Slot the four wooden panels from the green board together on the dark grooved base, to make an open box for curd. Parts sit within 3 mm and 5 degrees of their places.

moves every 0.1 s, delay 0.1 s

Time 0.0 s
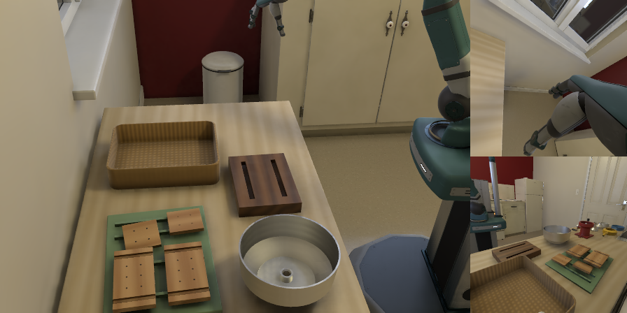C536 R525648634500600501419500558096t515488623i521606624m504606625e622587568

hold
B500500502
B500500508
B499500517
B498500527
R500500499 B498500535
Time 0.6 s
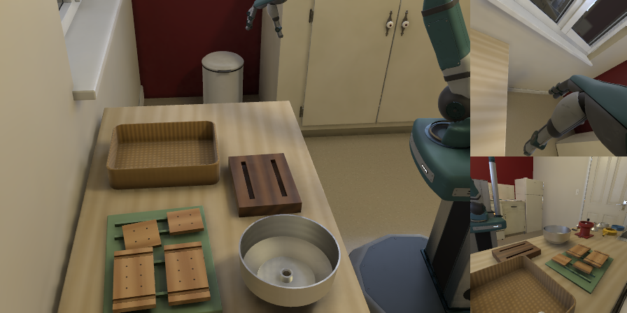C536 R522648628500600501416500555096t515488623i521606624m504606625e621587566

B498500543
B497500550
B496500557
R500499499 B496500563
B496500569
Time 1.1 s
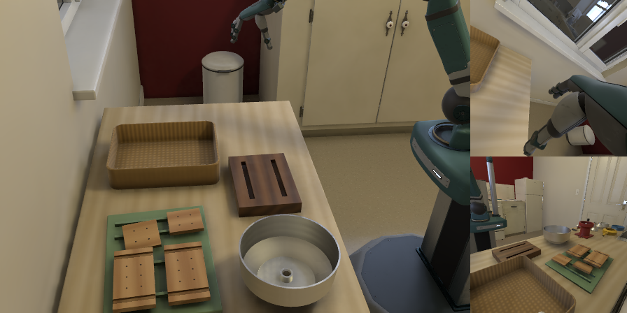C536 R512648602500600501408500540096t515488623i521606624m504606625e620587559

B496500574
B496500578
B496500581
B495500583
R500500499 B495500585
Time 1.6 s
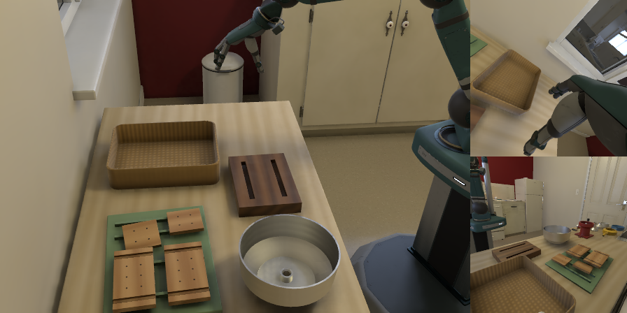C536 R504648556500600501401500513096t515488623i521606624m504606625e620587546

B495500585
B495500584
B495500583
B495500580
R500500500 B495500578
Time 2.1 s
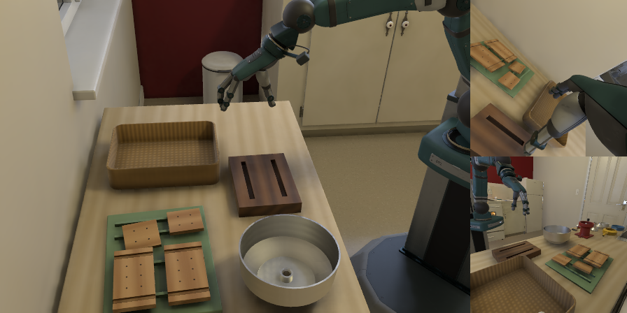C536 R512648501500600501402500479096t515488623i521606624m504606625e626587529

B496500573
B496500568
B496500562
B496500556
R500500500 B497500549
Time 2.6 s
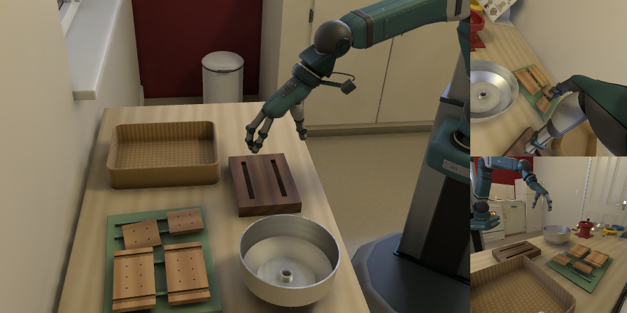C536 R528648468500600501409500458096t515488623i521606624m504606625e632587521

B498500542
R500500501 B498500534
B498500525
B499500516
R499500500
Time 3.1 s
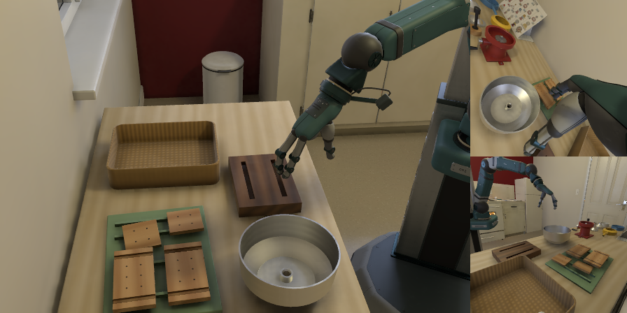C536 R540648450499600501416500446096t515488623i521606624m504606625e637587515

hold
hold
R500500500
hold
hold
hold
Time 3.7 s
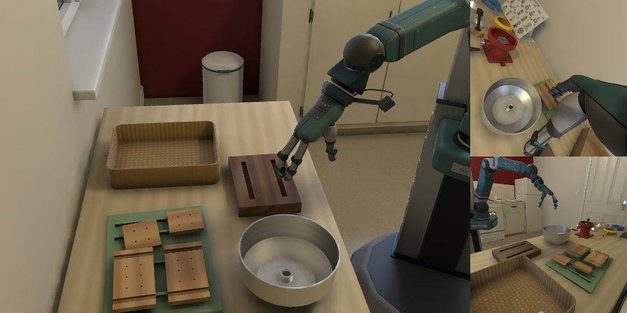C536 R540648450500600501416500446096t515488623i521606624m504606625e637587515

hold
B504500502
B514500505
B526500510
B537500513
B546501517
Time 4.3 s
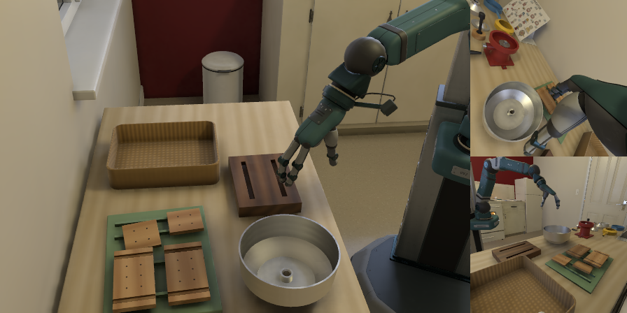C536 R540648443499600501417500445096t515488623i521606624m504606625e636587510

B555501521
B562501523
R500501499 B566501524
B567501526
B567502526
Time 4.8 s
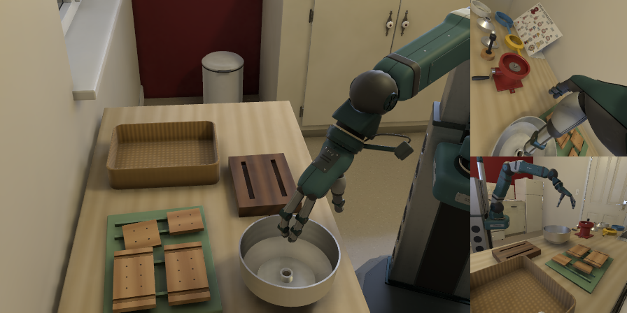C536 R538648400500600501422500438096t515488623i521606624m504606625e628587471

B565502526
B561501523
B555501519
B546501518
R500499501 B536501515
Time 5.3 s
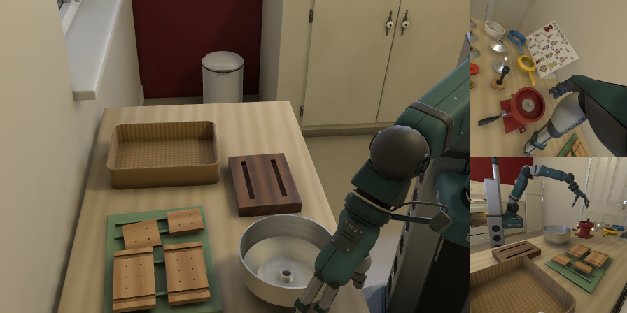C536 R540648362499600501427500432096t515488623i521606624m504606625e624587444

B526500509
B514500504
B504500500
B500500493
B501500484
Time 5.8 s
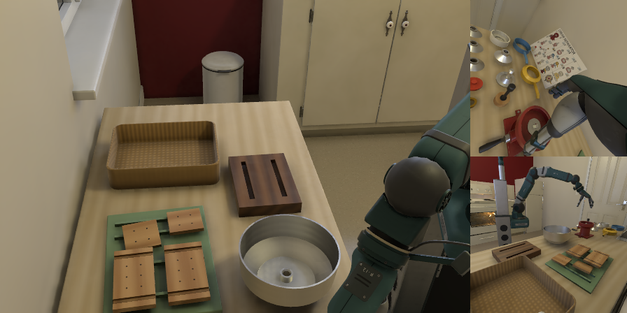C536 R541648348499600501429500430096t515488623i521606624m504606625e623587432

B502500474
R499500500 B502500466
B502500457
B503500449
B504500442
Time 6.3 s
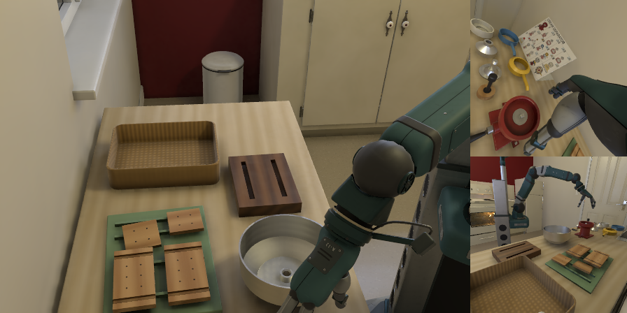C536 R529648359499600501422500437096t515488623i521606624m504606625e618587434

R500500501 B505500436
R500500501 B505500430
B505500425
B505500421
R499500501 B505500418
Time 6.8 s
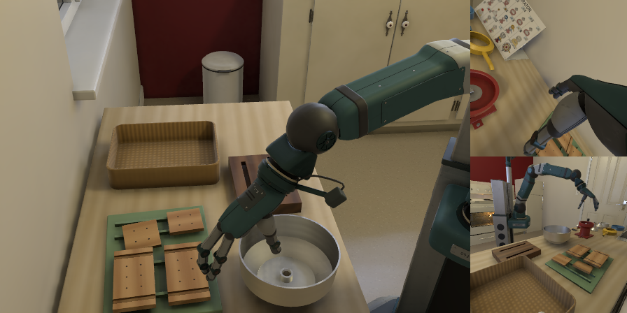C536 R504648390500600501409500458096t515488623i521606624m504606625e609587441

B506500417
B506500415
B506500415
B506500416
B506500418
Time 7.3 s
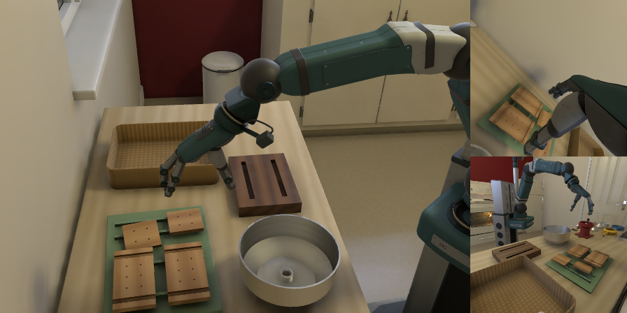C536 R484648441500600501400500490096t515488623i521606624m504606625e599587456

B505500422
B505500425
B505500431
R500500499 B505500437
B504500443
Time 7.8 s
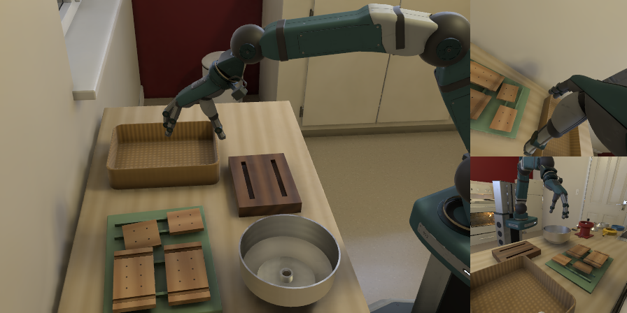C536 R480648482500600501401500515096t515488623i521606624m504606625e596587466

B503500450
B503500459
B503500468
R500500499 B502500476
B501500485
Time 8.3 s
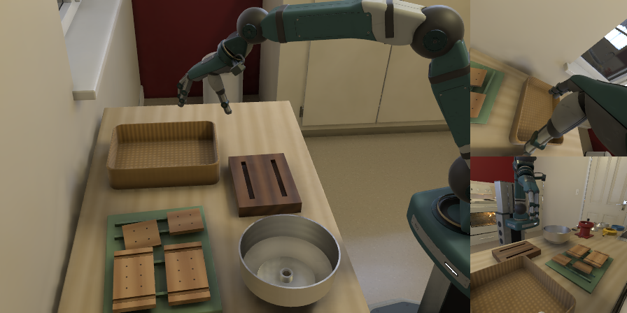C536 R484648511500600501406500533096t515488623i521606624m504606625e596587475

R500500499
R500500499
R500500500
hold
hold
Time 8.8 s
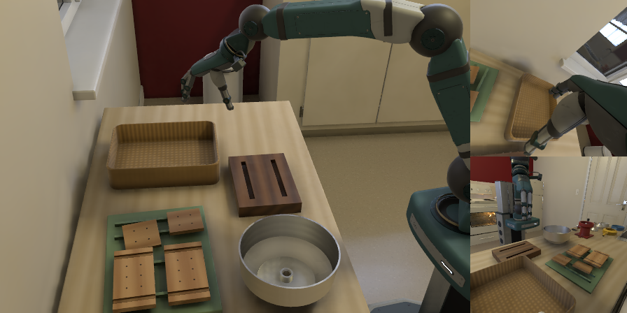C536 R485648514500600501406500534096t515488623i521606624m504606625e596587476

R499502495500499499500t500505501i500495501m500494500
R499504489499498499500t500512501i500488501m500488500
R498508480499497497500t500513501i500486501m500488500
R497512471498495496500t500512500i500489500m500488500
R496517461498493495500t500512500i500489500m500488500
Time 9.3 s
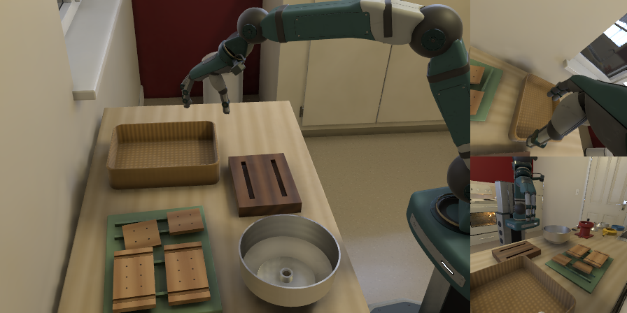C536 R485650509502600500405502532081t515499624i521594626m504596625e595587475

R495519455498492494500t500512500i500489500m500488500
R495519453498491493500t500513500i500489500m500488500
R494520451498491493500t500511500i500488500m500488500
R494521450498491493500t500509500i500495500m500495500
R495520450498491493500t500502500i500495500m500495500
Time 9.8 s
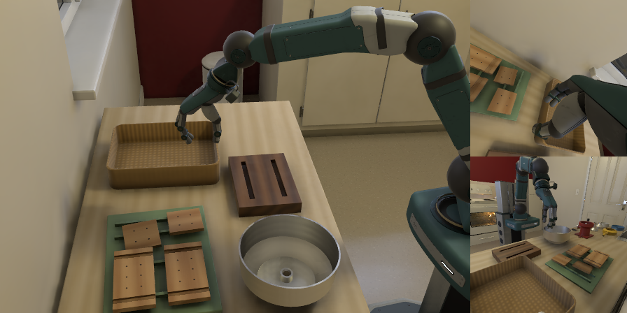C536 R483659487514599498403514517045t515517624i521577626m504577625e590589470

R495520450499491493500t500502500m500496500
R495521449499491493500i500496499m500498499
R494521449499491493500t501510498i500492498m500497499
R494521449499491493500t500503500i500498500m500499500
R495520449500492493500t500507499i500496500m500497500
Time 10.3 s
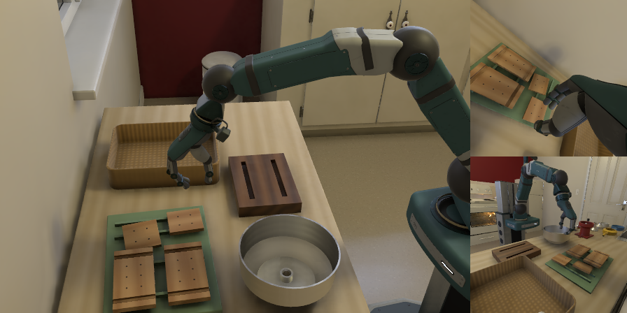C536 R481671458528596501404528499029t516525624i521568624m504571625e579596461

R496521449500492493500t499496501i500504501m500501501
R496523451500492493500
R495527455501492494500
R496528466501494495500
R498528476500496497500
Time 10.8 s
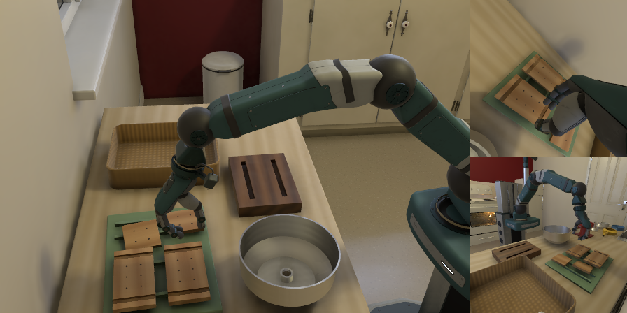C536 R479682436539592506409539486034t515523625i521571625m504571626e570604453

R500522487
R500514495500500500500
R500506499500500500500
hold
hold
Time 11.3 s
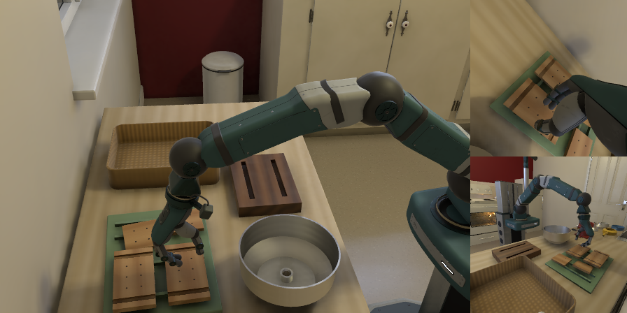C536 R479692429542591508411542483034t515522625i521571625m504572626e566610450

hold
R499503501
R498506503
R497507504
R497507503
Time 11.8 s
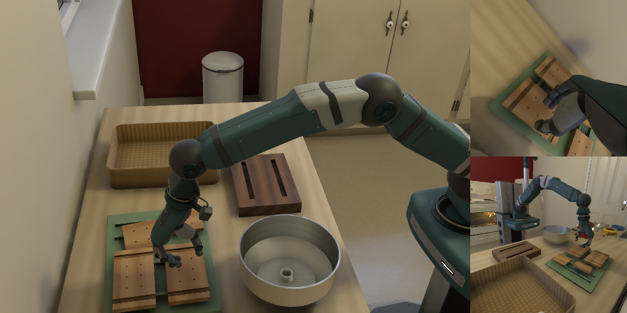C536 R478694430541591508411542483034t515522625i521571625m504572626e566611450

R499509502
R500510501
R500509501
R501508501
R507505501
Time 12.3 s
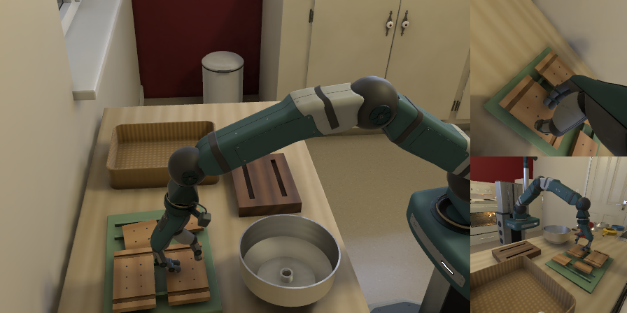C536 R478699431541591508411542483034t515522625i521571625m504572626e564612450

R515502502
R523500504
R529500505
R526500505
R520499504
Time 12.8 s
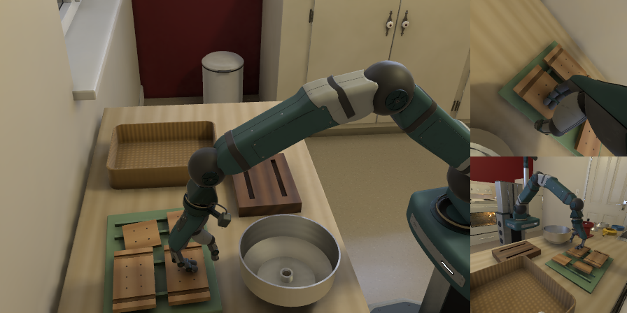C536 R489699433541591508411542483034t515522625i521571625m504572626e572603451

R511497502
R506494501
R504494500
R503494501
R499492500
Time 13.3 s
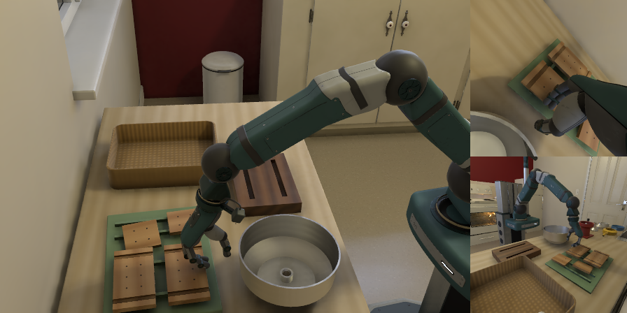C536 R493697434541591508411542483034t515522625i521571625m504572626e575600452

R493490499500500499500
R480493496501500496500
R469499495501500492500
R473510496502500491500
R485517498501500491500
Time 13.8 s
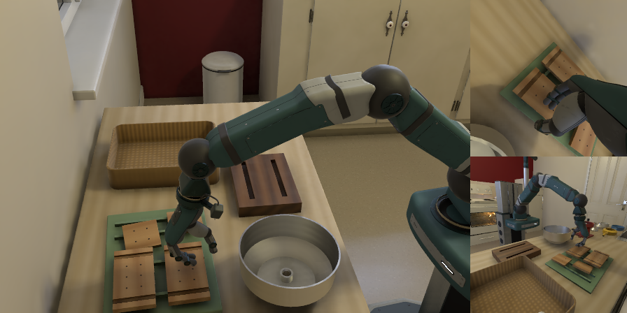C536 R484695432548587509414549484034t515522625i521571625m504572626e569607451

R497517499501500493500
R502515500501500495500
R503510500m500501500
R504509501
Ri500504501m500504501
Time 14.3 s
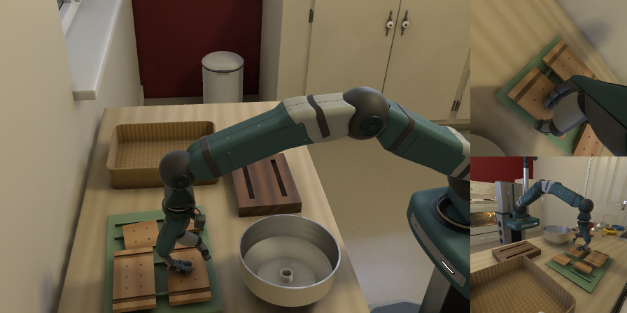C536 R482700432555583510418556485030t515522625i521567625m504567624e561617449

Ri500505501m500506502
Ri500506501m500507502
R502506500i500507501m500508502
R502501500i501508502m500509503
R502495500i501508502m499509503
R501489500i501508501m499508502
R500485500m500505501
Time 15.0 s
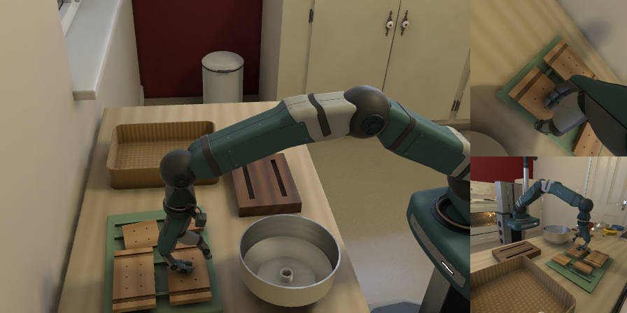C536 R483698432556582510419557485037t515522625i522574626m504574626e562616449

R500485500500500499500i500498499m500498499
R501490500i499495500m500495499
R500496500i499496500
Ri500498500
hold
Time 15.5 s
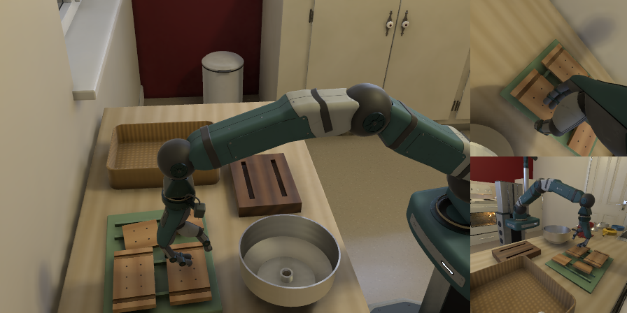C536 R483693432556582511419557485036t515522625i521572626m504572626e562615450

hold
R495499499499500504500
R489500498498500509500
R480504496497500516500
R475509495497500520500
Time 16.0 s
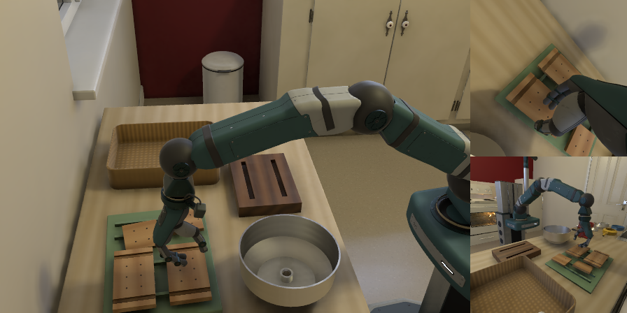C536 R480693431549587509415550484035t515522625i521572626m504572626e563614450

R478512495497500517500
R486514497498500512500
R493512498
R498509499
R499507500500500501500
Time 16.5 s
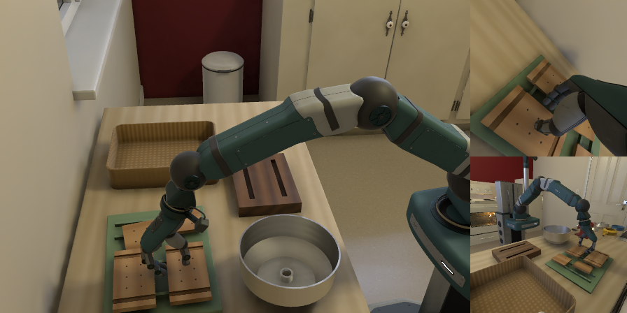C536 R471699429529595506406530483035t515522625i521572626m504572626e564612450

R501507500
R505504501500500499500
R510501502500500497500
R515499503501500494500
R518498503501500491500
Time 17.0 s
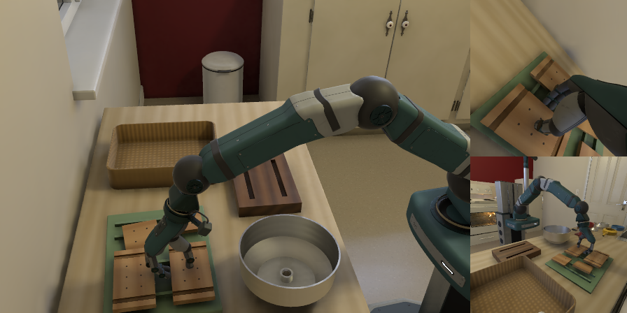C536 R474702430532595506407532483035t515522625i521572626m504572626e565612450

R517499503501500492500
R513499502501500494500
R508499502
R505500501
R503500501
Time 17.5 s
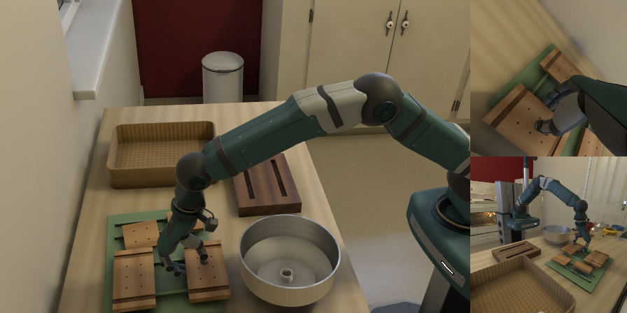C536 R481701431541591508411542483035t515522625i521572626m504572626e566610450

R503500500
R502500500
R502500500
R500501501500500499500
R498502500501500496500
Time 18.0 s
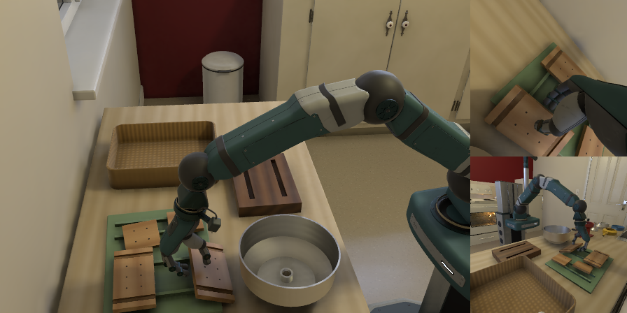C536 R482701431541591508411542483035t515522625i521572626m504572626e567609450

R498504500502500490500
R499505500503500485500
R500504500502500488500
hold
hold
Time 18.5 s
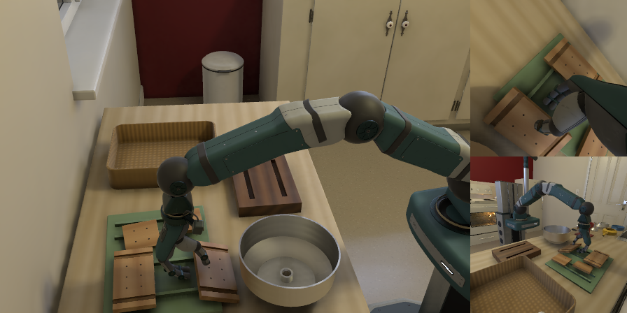C536 R482703431556582510419557485035t515522625i521572626m504572626e560619449

hold
R506501501
R512502501
R512501501
R508501501
